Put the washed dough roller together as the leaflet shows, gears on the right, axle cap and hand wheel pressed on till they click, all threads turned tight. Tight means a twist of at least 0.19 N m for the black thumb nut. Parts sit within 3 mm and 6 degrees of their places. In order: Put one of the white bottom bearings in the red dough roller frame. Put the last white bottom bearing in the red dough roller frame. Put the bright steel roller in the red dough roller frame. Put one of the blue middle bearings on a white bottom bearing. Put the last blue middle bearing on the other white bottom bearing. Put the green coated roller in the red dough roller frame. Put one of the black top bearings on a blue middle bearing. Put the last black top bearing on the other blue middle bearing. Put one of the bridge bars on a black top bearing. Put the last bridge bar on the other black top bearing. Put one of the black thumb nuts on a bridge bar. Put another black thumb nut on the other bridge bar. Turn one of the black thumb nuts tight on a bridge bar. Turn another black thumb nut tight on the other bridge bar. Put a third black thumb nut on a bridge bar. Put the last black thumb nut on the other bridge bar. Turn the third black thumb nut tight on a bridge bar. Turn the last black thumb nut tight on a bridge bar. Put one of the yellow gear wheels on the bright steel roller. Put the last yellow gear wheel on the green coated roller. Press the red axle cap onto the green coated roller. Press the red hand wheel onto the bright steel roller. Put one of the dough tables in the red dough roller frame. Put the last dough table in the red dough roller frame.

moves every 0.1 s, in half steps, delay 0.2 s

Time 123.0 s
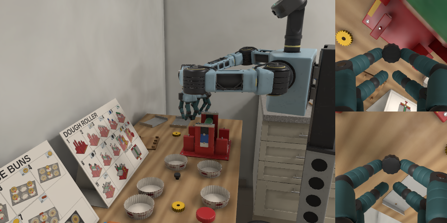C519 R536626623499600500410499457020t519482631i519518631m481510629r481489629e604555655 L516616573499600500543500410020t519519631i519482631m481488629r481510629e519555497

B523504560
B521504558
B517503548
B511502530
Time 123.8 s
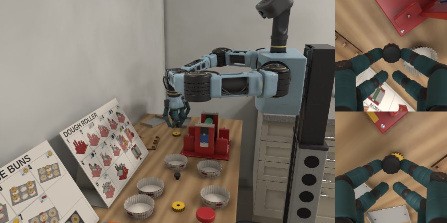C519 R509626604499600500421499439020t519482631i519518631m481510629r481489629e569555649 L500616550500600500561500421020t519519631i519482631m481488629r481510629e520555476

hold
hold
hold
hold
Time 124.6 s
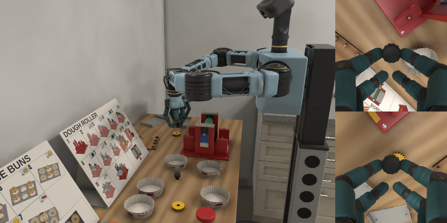C519 R509626604499600500421499439020t519482631i519518631m481510629r481489629e569555649 L500616551500600500561500421020t519519631i519482631m481488629r481510629e520555477

R525456488500442500500 L542456487500452500500
R539438481500414500500 L563436482500428500500
R548420477501390499500e516468515 L582428475500404500500
R554410474503374500500e515458511 L598432470500388500500
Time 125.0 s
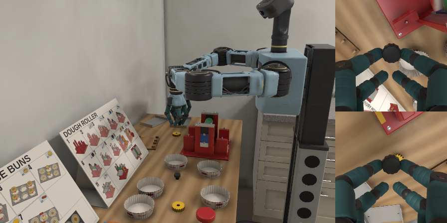C519 R511621602499600500438499422020t519482631i519518631m481510629r481489629e571553651 L505611549500600500576500435020t519519631i519482631m481488629r481510629e520553474

R558408469501364499500 L609450467500378500500e513470465
R561414469501360499500 L614470464500372500500e514476464
R564432466501358499500 L619486462500370497500
R566454466501358499500 L620496463500372497500
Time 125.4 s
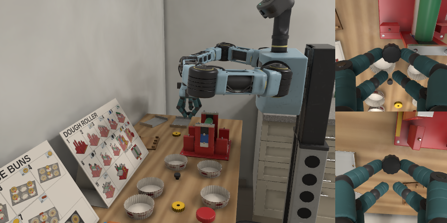C519 R520607598499600500503500400020t519482631i519518631m481510629r481489629e574547653 L520602545499600500600501491020t519519631i519482631m481488629r481510629e522548468

R569474466501358499500 L613502465500380497500
R571488464501358499500e506500505 L602508469500392497500
R571496464501358499500e504500504 L575518477500422497500
R571500464501358499500e503498503 L546526485499452499500
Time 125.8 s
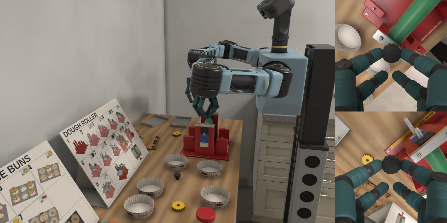C519 R530601593499600500572501430020t519482631i519518631m481510629r481489629e576546655 L538602539499600500584501554020t519519631i519482631m481488629r481510629e524547464

R572500463501358499500 L522524493
R573500464501360499500
R573500464501360499500
R572500466500360497500e494504495
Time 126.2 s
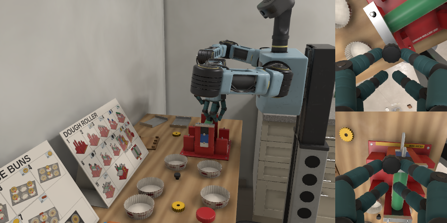C519 R541601587499600500600501500020t519482631i519518631m481510629r481489629e576546655 L543605537500600500571501570020t519519631i519482631m481488629r481510629e524548464

R569502466500366497500
R562504467500378497500
R547516475500408500500
R530526484500442500500
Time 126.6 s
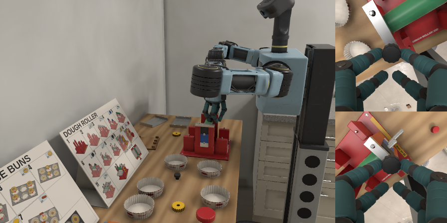C519 R552602582500600500575500567020t519482631i519518631m481510629r481489629e575547654 L543606537500600500571500570020t519519631i519482631m481488629r481510629e524548464

R517526494500470500500
hold
hold
hold
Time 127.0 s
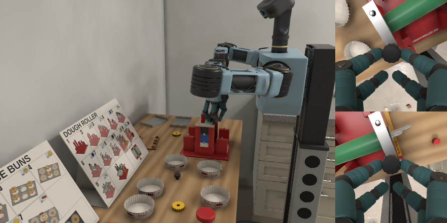C519 R555605580500600500555500583020t519482631i519518631m481510629r481489629e574549653 L543606537500600500571500570020t519519631i519482631m481488629r481510629e524548464

hold
R503504500499500499500t500505499i500490496m500498499r500502499 L503504500501498499500t500495499i500509497m500503500r500498499
R503508500t500508498i500485494m500493497r500507497 L503510500t500491497i500516494m500509497r500492496
R503510500t500510497i500483493m500491496r500509496 L503516500t500487495i500521491m500514494r500487493
R503512500t500511497r500508497 L501516499501506501500i500520492m500510495r500490495
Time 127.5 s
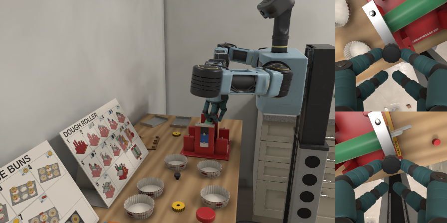C519 R555606580500600500555500584020t519482631i519518631m481509629r481489629e574550654 L543606537500600500571500570020t519518631i519482631m481489629r481509629e524548464

R501512499i500484494r500505498 L497512494501546501500t500488496i500519492r500492497
R501510499500508500500t500509497i500485495m500497499r500503499 L488506492501594501500m500507497r500493497e505506486
R495506493500548500500i500487495m500498499r500502499 L481502491500632500500t500489497i500518493m500506498e506500484
R491504489500596500500t500507498i500488496m500499500r500501500e490496491 L478502494500650500500t500490497i500517494r500494498
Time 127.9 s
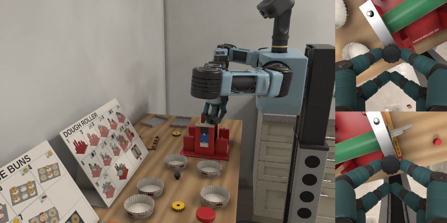C519 R555608580500600500555500584019t519482631i519517630m481506627r481493627e574551654 L543608537500600501578500562019t519518630i519483631m481493627r481505627e524550463

R484502488500632500500i500489496m500501500r500499500e487492485 L476500500500656500500i500516494m500505498r500495498
R480502490500650500500t500506498 L476500505500660500500t500491497i500515494m500504498r500496498
R478502494500658500500i500490497r500499501 L478502509501660501500t500492498i500514495m500503499r500497499
R476502500500660500500 L481502515501660501500i500513495m500502499r500498499
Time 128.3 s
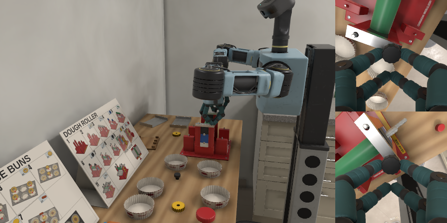C519 R554608578500600500587500549019t519482631i519518631m481507628r481492628e572550652 L540608536500600501599500488019t519518630i519483631m481493628r481505628e525550461

R476502505500662500500t500508498i500488496m500498500r500502500e497498497 L485502519500660503500t500493498i500512496
R478502509500660500500i500487496m500497499r500503499e501492501 L491500522500660503500m500501499r500499499
R481502515500660500500 L494500524500660503500i500511497
R485502519500660500500t500507498i500488496m500499499r500501499 L501502525499660501500t500494499m500501500r500499500
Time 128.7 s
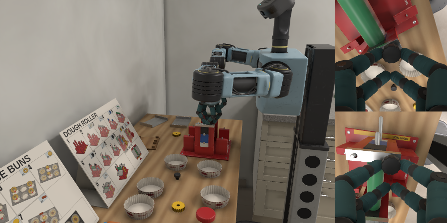C519 R550608578500600500594500466019t518482631i519518631m481507628r481492628e571549651 L536608538500600501556501417019t519518631i519483631m481492628r481506628e524551463

R490502523500662500500t500506498i500489496m500501500r500500499 L507502525499660501500i500511496e489498530
R494502524500662500500i500491497r500499500 L511502524499660501500t500494498r500499500
R500502527500662500500e521494519 L516502520501660501500t500495498i500510496m500500499r500501500
R505502527500660500500t501507498i500489496m500499500r500501500e521494516 L521502519501660501500t500496499i500509498m500498501r500502501
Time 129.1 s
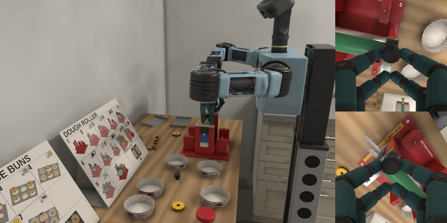C519 R547608581500600500536500407019t518482631i519518631m481507628r481492628e573549653 L536608542500600500473500404020t519518631i519482631m481492629r481506628e522551467

R511502524500660500500t501508498i500487496m500497499r500503499e522492517 L525502514501660501500i500508498r500502501
R515502522500660500500i499486495e522498517 L527502509501660501500t500495499i500511497m500501500r500499500
R521502519500660500500e522498517 L528502502500660500500
R525502514500660500500i499487496e522494517 L530502497500660500500i500510497m500501500r500499500
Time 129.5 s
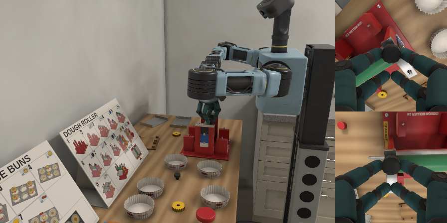C519 R547608585500600500452500412019t519482631i519518631m481506628r481492628e577548655 L538608545500600501409501458020t519518631i519482631m481490629r481508629e521551471

R527502509500660500500t500507498i499488496m500499500r500501500 L527502492501660501500t500495499i500509497m500499500r500501500
R529502504501660499500t500506498i499489496m500501500r500501500 L525502488501652501500t500496499i500508498
R530502497501662499500r500499500 L516502488501612501500i500507498m500497501r500503501
R527502492501654499500t500505499i499490497m500501500r500499500 L511502491500566500500t500497499i500506498
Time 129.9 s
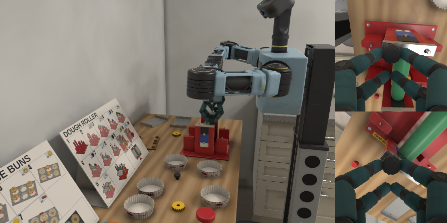C519 R550608587500600499402500479019t519483631i519518631m481506628r481492628e580547658 L542608545500600500409500541020t519518631i519483631m481491629r481507629e521552471

R520502493500614500500i499490497e501492499 L504502496500528500500t500496499i500507498m500498500
Ri499489497m500499500r500501500e500494497 L503502497m500500499r500500499
R506502497t500506498i499489497 Lt500494498i500509497m500502499r500498499
Ri499489497 Li500510497m500503499r500497499
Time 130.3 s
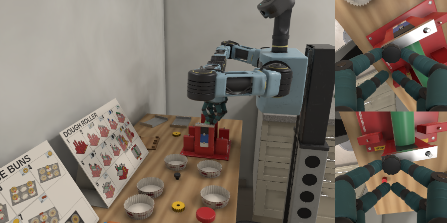C519 R554608586500600500414500551020t518483631i519518631m481507628r481491628e580546658 L544608544500600501431500573020t519519631i519482631m481489629r481509629e521553471

Rt500505498i499490497m500501500r500499500 Lt500492497i500512495m500505498r500495498
Ri499490497 Li500513495m500505498r500495498
R501502499501502499500t500504499i499493498 L501502499500500500500t500494498i500510497m500503499r500498499
R503502497501508499500t500501500i500498499 L503500497500506500500t500498499i500503499m500499500r500501500
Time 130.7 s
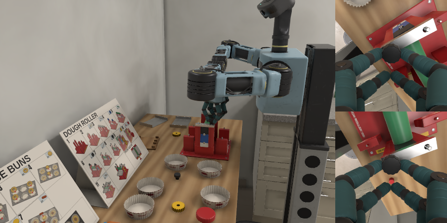C519 R554608586500600499418500557020t518482631i519518631m481508628r481491628e580546658 L544608544500600501432500573019t519518631i519483631m481492628r481506628e521553471

Rt500499500i500501500 Lt500501500i500499500m500497500r500503500
R496502502500466500500t500497500i500503500m500503500r500497500 L496500502500466500500t500503500i500497500m500495501r500504501
R489502506500414500500t500495500i500505500m500505500r500495500 L489502506500414500500t500505500i500495500m500494501r500506501e499496501
R482500505500372500500t500495500i500506500m500511502r500490502 L483500509500372500500e499494507
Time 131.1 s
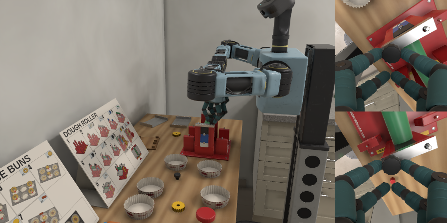C519 R554609586500600500418500557023t518481631i519520631m481508628r481490628e580546658 L544608544500600501431500573023t519520631i519481631m481490628r481508628e521553471

R479500502500352500500t500498500i500502500m500511502r500490502 L481500509500350500500t500501500m500493501r500509501e499494501
R477498498500344500500m500509502r500492502 L479498505500344500500m500493501r500509501e500496497
R478500494499342501500r500495501 L477500498500342500500m500493502r500508502e503496494
R481498488499340501500m500503501r500497501 L477500493500340500500r500506501e504496487
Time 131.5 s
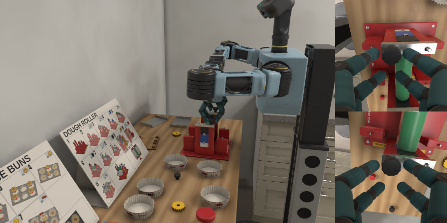C519 R551609587501600500401500488031t518477631i519524631m481519630r481480630e579547657 L541609546500600500400500508030t519523631i519477631m481483629r481517629e521552471

R482500484499340501500m500502501 L480500487500340500500m500497501r500504501e505500483
R486498479501340501500 L482498484501340499500t500501501e508498480
R489500476501340501500r500499500 L486500479501340499500m500498500e509498476
R496500475500340500500m500501500 L492500476501340499500e510500471
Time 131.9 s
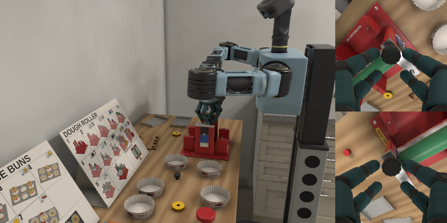C519 R548609585500600499444500417031t518477631i519524631m481522631r481478631e576548655 L537609544500600500429500430030t519523631i519477631m481478631r481522631e522551469

R502500474500340500500 L496500475499342499500e509500476
R506500476499342501500 L502498474499342499500e509500476
R510498477499342501500 L506498476499342499500e510494477
R516498479499342501500e490504491 L512500478500340500500
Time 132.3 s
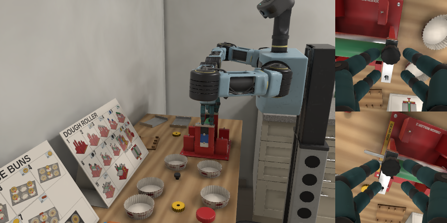C519 R547609581500600500527500404030t518477631i519524631m481523631r481477631e573549653 L536609540500600501507501400031t519524632i519477631m481477631r481523631e523551465

R522498482500340500500e491502492 L516500479500340500500
R525498488500340500500 L520498484500340500500
R527500492500340500500 L525500488499340499500
R527500497499340501500 L525500493499340499500
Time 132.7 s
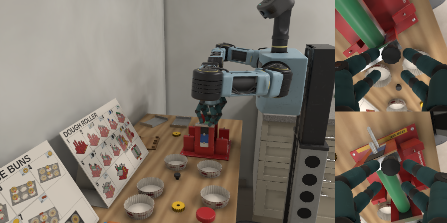C519 R550609578500600500591500458030t518477631i519524631m481523631r481477631e572549651 L537609537500600501580500440031t519524632i519477631m481477631r481523631e525550462

R527500503499340501500e509508511 L527500497499340499500
R524500509499340501500e512506511 L527498503500342500500
R522500512500350500500e512502511 L526498507500350500500
R517500511500390500500e512500511 L519498506500388500500
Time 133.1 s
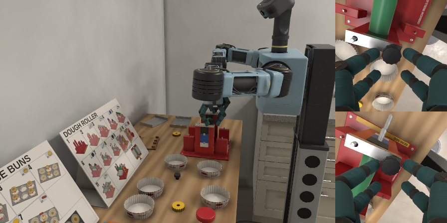C519 R553609578500600499591500542030t518477631i519524631m481523631r481477631e572550652 L541609536500600500598500522031t519524632i519477631m481477631r481523631e525550462

R510500507500436500500
L504500501500472500500
L503500500
hold
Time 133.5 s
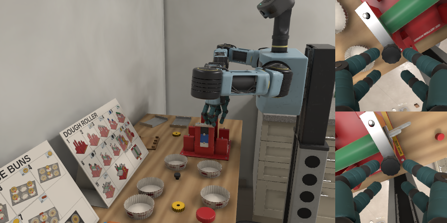C519 R555609579500600499561500579030t518477631i519524631m481523631r481477631e574550654 L543609537500600500576500565031t519524632i519477631m481477631r481523631e524549463

hold
R503496500501492501500t500505500i500496500m500495500r500504500 L504498501500494500500t500494499i500505500m500504500r500496500
R503494500501486501500 L506496503500488500500
R503494500501484501500t500505500i500496500r500504500 L506496503500488500500t500495500i500505500m500504500r500496500
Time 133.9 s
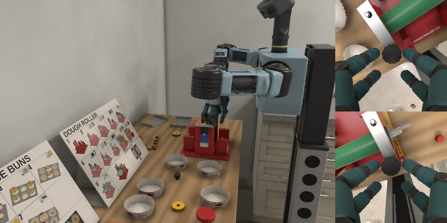C519 R555609579500600500560500580029t518478631i519523631m481522631r481478631e574550653 L543609537500600500575500566029t519522631i519478631m481477631r481522631e524549463

R503496500501498501500t501500500i500499500m500499500r500501500 L503498500500498500500t500499500i500501500m500501500r500499500
R498498496500544500500t500505498i500492497m500492497r500508497 L496498496500544500500t500493497i500512495m500511496r500489496
R492498490500594500500t500511495i500482493m500483493r500517493 L488498492500592500500t500485494i500523490m500521491r500479491
R485500487500632500500t500516493i500477490m500478490r500522490 L484498491500632500500t500484493i500526488m500523489r500477489e505504486
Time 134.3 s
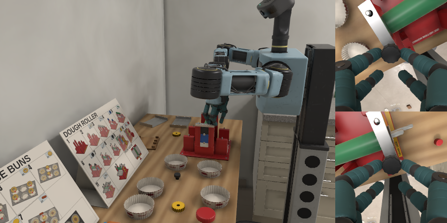C519 R555608579500600500559500580022t519481631i519520631m481518630r481482630e574550653 L543608537500600500575500566021t519518631i519481631m481482630r481517630e524549464

R481498488500650500500t500515494i500479491m500484493r500516493 L480498492500650500500t500486494i500523490m500514494r500486494e505502488
R478498494501656501500i500479492r500509497 L477498498501656501500t500486495i500522491m500507497r500493497e504502493
R477498498500658503500t500513496i500481493m500493498r500507498 L478498504501658501500t500488496i500519493m500505499r500495499e501504499
R478498504500660503500t500512496i500482493m500494498r500506498 L479498508501660501500t500489496i500517493m500503499r500497499e499506504
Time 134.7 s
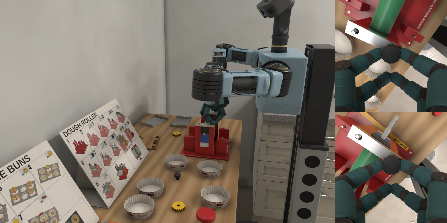C519 R552608578500600500598500519018t518483630i519518630m481506626r481494626e572550651 L540608536501600500600499498019t519517630i519482630m481494626r481506626e525550462

R479498508499660501500t500511496i500484494m500496498r500504498 L482498514501660501500t500490497i500515495m500502500r500498500e496504513
R482498514499660501500t500509497i500487495m500498499r500502499 L485498519500660500500t500492497i500513495m500500501r500500501e492504517
R487498518499660501500t501507498i500490497m500501500r500499500 L491498522500660500500t500493498i500512496m500498501r500502501e491500522
R491498522500660500500i500491498m500502501r500498501e512490508 L494498524500660500500t500494499i500510497m500497501r500503501
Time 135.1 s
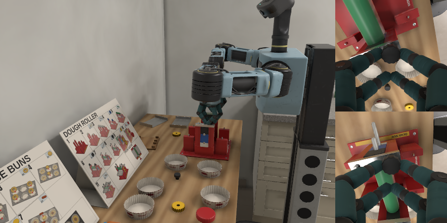C519 R548608579500600500578500438019t518483630i519518630m481506627r481494627e572549651 L537608538500600500564500423019t519517630i519482631m481493627r481507627e524551462

R495498523500660500500t500506498i500492498m500502501r500497501e516490515 L501498525501660501500t500495499i500508498m500496501r500504501
R500498524500660500500i500493498m500502501e516490512 L507498525501660501500t500496499i500507498m500496501r500504501
R505498524500660500500t500505499m500503501r500497501e521494519 L511498524501660501500t500497499i500506498m500495501r500505501
R511498524501660501500i500494498e521496519 L516498520500660500500i500505498m500496501r500504501
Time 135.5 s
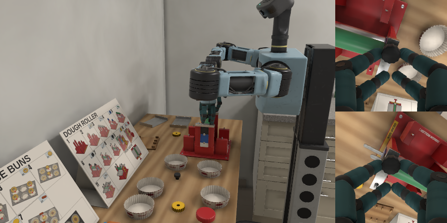C519 R547608582500600500504500400020t518482631i519518631m481508628r481491628e574548653 L536608542500600500483500401020t519518631i519481631m481489628r481510628e523551466

R516498520501660501500e521496519 L521498519500660500500t500496499i500506498m500498501r500502501
R521498516501658501500e519498518 L525498514500660500500t500494498i500510497m500503499r500497499
R523498513499658501500i499494498e521496516 L527498509500660500500t500492497i500512496m500506498r500494498
R526498507499660501500i499494498m500501500r500499500e518494513 L530498503500660500500
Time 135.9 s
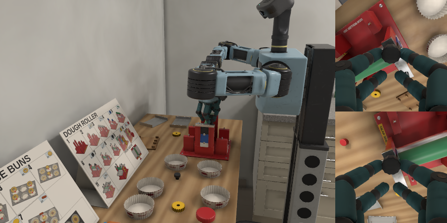C519 R548608586500600501427500432020t518482631i519518631m481511629r481489629e577547656 L538608545500600500414500449020t519518631i519482631m481487629r481513629e522551470

R527498503499660501500t500504499e515492511 L530498497500660500500i500510496m500502499r500498499
R527498497500660500500m500502501r500498501e506494503 L527498492500660500500t500493498i500509497
R525500493500652500500e501492499 L525498488500652500500t500494498m500498501r500502501
R518500492500612500500i499494498m500501500r500499500 L518498489500612500500i500508497
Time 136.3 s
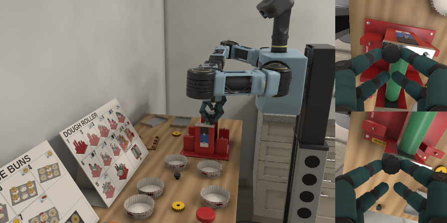C519 R552608587499600500401499511020t518482631i519519631m481511629r481488629e580546658 L542608545500600500405500532020t519518631i519482631m481491627r481508628e521552472

R511498494500566500500i499494498 Li500508498m500498501r500502501
R506498497
L503498497500508500500
Rt501506498i499493498m500498500r500502500
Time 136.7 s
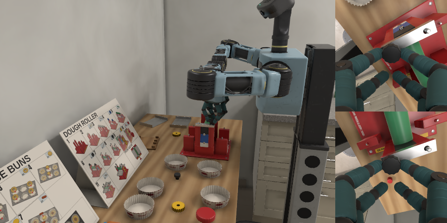C519 R554608586500600501417499556020t518482631i519519631m481512629r481487629e579545657 L544608544500600500431500572020t519518631i519482631m481489628r481510628e521552471

Ri499492498
Ri499492497m500497499r500503499
Rt500504498i499494498m500499499r500501499 Lt500496499i500506498
R503498497500508500500t500501499i500498499m500501500r500499500 L504498498500508500500t500499499i500502499
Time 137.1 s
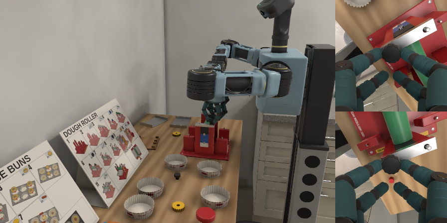C519 R554608586500600501418500557020t519482631i519519631m481511629r481489629e579545657 L544608544500600500432500573020t519518631i519482631m481489628r481510629e521552471

R503498497500506500500t500499500i500501500m500503501r500497501 L504498498500506500500t500501500i500499500m500499500r500501500
R497498500500466500500t500497500i500503500m500505501r500495501 L497498503500466500500t500503500i500497500m500497500r500503500
R489498503500414500500t500496500i500505500m500506501r500494501 L490498508500414500500t500504500i500495500m500495500r500505500
R482500505500372500500t500496500 L483500509500372500500i500496500
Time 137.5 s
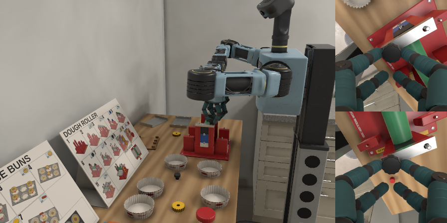C519 R554608586500600501418500557024t519481631i519520631m481512629r481487629e579545657 L544608544500600500431500573024t519520631i519481631m481488629r481511629e521552471

R478500504500352500500i500501500m500505501r500495501e496506499 L479500508500352500500t500501500m500494501r500506501e501496501
R479500500500344500500m500505501r500495501e493504496 L478500504500344500500m500494502r500507502e503494497
R478500494500342500500m500505501r500495501e488500492 L477498498500342500500m500494502r500506502e504492493
R481500488500340500500m500504501r500496501 L480498492500340500500r500505501e504496484
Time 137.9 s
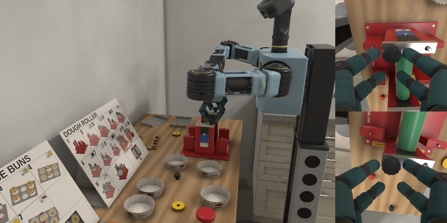C519 R551608587500600500401500488030t519477631i519523631m481518630r481481630e579546657 L541608546500600500400500509030t519523631i519477631m481482629r481518629e521552472

R482500484500340500500m500503501 L480498487500340500500m500497501r500503501e506496484
R486498479500340500500 L482500484500340500500
R489498476500340500500 L485500481500342500500
R496498475500340500500m500501500 L491500478500342500500
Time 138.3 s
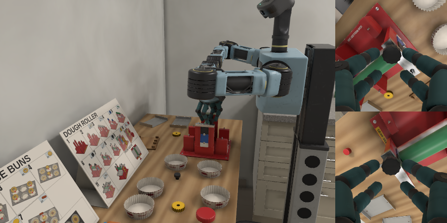C519 R548608585500600500445500417030t519477631i519523631m481522631r481478631e576547655 L537608544500600500429500430030t519523631i519477631m481478631r481522631e522551469

R502500474501340501500e478504480 L496500475500342500500
R506500476501342501500e481500482 L502500474500340500500
R510500477501342501500e484500485 L507498474500340500500
R516500479500342500500e487504485 L513498477500340500500
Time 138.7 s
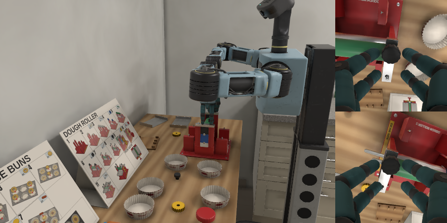C519 R547608581500600500527500404030t519477631i519523631m481523631r481478631e573548652 L536608541500600501506501400030t519523631i519477631m481477631r481523631e523551465

R520498484501340499500e490508491 L516498479499340499500
R525498488501340499500e494504495 L520500484499340499500
R527500492500340500500e499506499 L522500488500340500500
R527500497500340500500e503506503 L525500493500342500500
